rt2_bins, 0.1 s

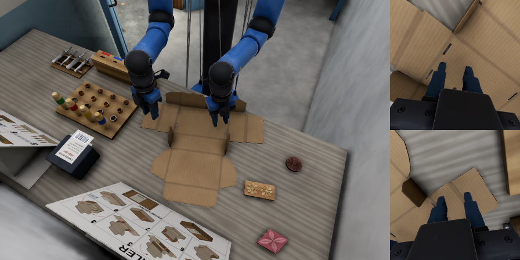R 517 -193 94, 10 1 -99, -44 -90 -5, 32. L 491 66 61, 10 8 -99, 43 -90 -3, 32. Base. Camera 960 52 770, -50 -9 -86, -16 99 -1

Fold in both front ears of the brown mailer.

0 114 126 127 125 120 102 168 117 135 135 128 119 154 168 128 128 128
